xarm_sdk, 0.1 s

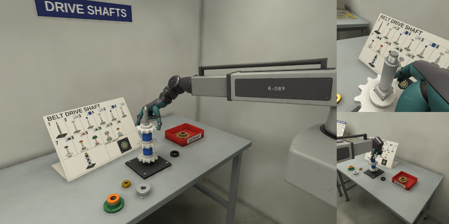R 683 297 199, -23 33 -92, 84 55 -1, 93, tips 15 -8 122, 24 102 120, 6 104 123, -8 30 75, -18 31 66. Base. Camera -82 680 560, 79 -51 -33, -55 -84 -1
arm.set_servo_cartesian([683.1, 297.1, 199.1, -179.1, -23.5, 123.0])
arm.set_gripper_position(850)
arm.move_thumb(15.1, -8.1, 122.2)
arm.move_index(23.8, 102.3, 119.5)
arm.move_middle(6.2, 104.4, 122.8)
arm.move_ring(-8.4, 30.2, 74.5)
arm.move_little(-17.6, 31.2, 66.0)
base.move(0.0, 0.0, 0.0)

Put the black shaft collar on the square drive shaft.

arm.set_servo_cartesian([683.2, 297.1, 199.3, -179.1, -23.5, 123.0])
arm.move_thumb(15.2, -8.3, 122.2)
arm.move_index(24.1, 102.4, 119.8)
arm.move_middle(6.2, 103.4, 122.8)
arm.move_ring(-8.8, 31.0, 77.4)
arm.move_little(-17.6, 32.2, 70.0)
base.move(-0.1, -0.1, 0.0)
